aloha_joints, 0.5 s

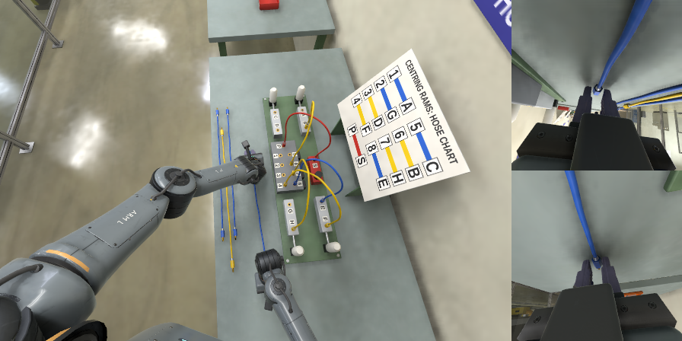R joints -16 5 -43 88 10 -103 9, 112 -72 23, -48 -23 -85, 43 -90 0, 20. L joints 49 4 -108 34 -15 -44 -45, 621 170 23, 64 31 -71, -44 90 0, 20. Torso joints 627. Base. Camera 213 16 934, 35 11 -93, 29 -96 0
[0.857, 0.076, -1.884, 0.598, -0.261, -0.775, -0.787, 0.21, -0.284, 0.081, -0.742, 1.535, 0.168, -1.806, 0.160, 0.21, 0.627, 0.000, 0.000, 0.000]

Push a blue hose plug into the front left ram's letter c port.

[0.845, 0.054, -1.887, 0.551, -0.251, -0.753, -0.795, 0.21, -0.281, 0.077, -0.740, 1.519, 0.167, -1.792, 0.158, 0.21, 0.627, 0.000, 0.000, 0.000]
